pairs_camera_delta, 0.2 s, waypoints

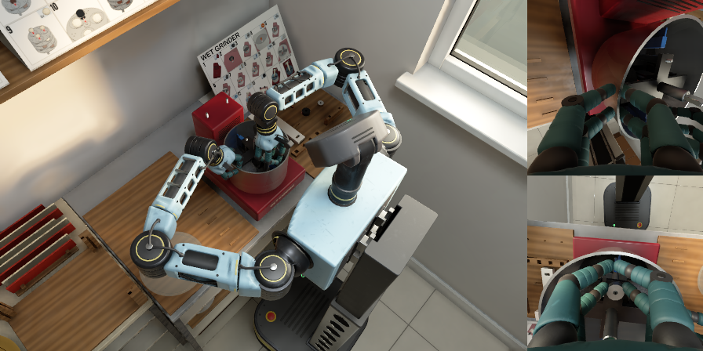R 29 -54 1313, 14 61 78, -63 66 -41, 0, tips 19 -8 128, 19 6 127, -19 17 131, -19 -16 131. L -98 -30 1305, 31 18 93, 63 -78 -6, 0, tips 19 8 131, 19 -6 130, -19 -7 130, -19 7 130. Base. Camera 1311, 1 -52 -85

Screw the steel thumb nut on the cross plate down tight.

R: position x=-8 y=+4 z=-2 rotation rx=-0.3 ry=+16.7 rz=+27.3 grip=+1 thumb thumb_x=+0 thumb_y=-1 thumb_z=+0 index index_x=+0 index_y=+0 index_z=+0 middle middle_x=+0 middle_y=-14 middle_z=-5 ring ring_x=+0 ring_y=+13 ring_z=-5 | L: position x=+0 y=-1 z=-1 rotation rx=+0.2 ry=+0.2 rz=-0.2 thumb thumb_x=+0 thumb_y=-19 thumb_z=-10 index index_x=+0 index_y=+27 index_z=-17 middle middle_x=+0 middle_y=+26 middle_z=-16 ring ring_x=+0 ring_y=-31 ring_z=-23 | base forward=+0 left=+0 turn_left=+0.0
